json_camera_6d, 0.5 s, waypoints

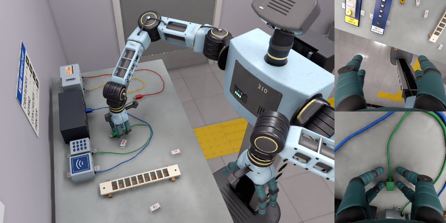R -198 80 1242, -3 69 72, 56 61 -56, 25, tips 19 -21 131, 19 21 131, -19 21 131, -19 -20 131. L 209 192 759, 1 68 74, -55 -61 57, 112, tips 19 66 131, 19 -66 131, -19 -66 131, -19 66 131. Base. Camera 983, 0 -68 -74
{"right": {"position": [-0.198, 0.080, 1.242], "rotation": [0.825, -0.395, 0.404, 0.565, 0.608, -0.558], "gripper": 0.025, "thumb": [0.019, -0.021, 0.131], "index": [0.019, 0.021, 0.131], "middle": [-0.019, 0.021, 0.131], "ring": [-0.019, -0.020, 0.131]}, "left": {"position": [0.209, 0.192, 0.759], "rotation": [-0.833, 0.411, -0.371, -0.554, -0.610, 0.567], "gripper": 0.112, "thumb": [0.019, 0.066, 0.131], "index": [0.019, -0.066, 0.131], "middle": [-0.019, -0.066, 0.131], "ring": [-0.019, 0.066, 0.131]}, "base": [0.000, 0.000, 0.000]}

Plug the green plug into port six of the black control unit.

{"right": {"position": [-0.198, 0.081, 1.243], "rotation": [0.825, -0.395, 0.405, 0.565, 0.608, -0.558], "gripper": 0.013, "thumb": [0.019, -0.014, 0.131], "index": [0.019, 0.014, 0.131], "middle": [-0.019, 0.015, 0.131], "ring": [-0.019, -0.014, 0.131]}, "left": {"position": [0.209, 0.192, 0.759], "rotation": [-0.832, 0.412, -0.371, -0.554, -0.610, 0.566], "gripper": 0.112, "thumb": [0.019, 0.066, 0.131], "index": [0.019, -0.066, 0.131], "middle": [-0.019, -0.066, 0.131], "ring": [-0.019, 0.066, 0.131]}, "base": [0.000, 0.000, 0.000]}
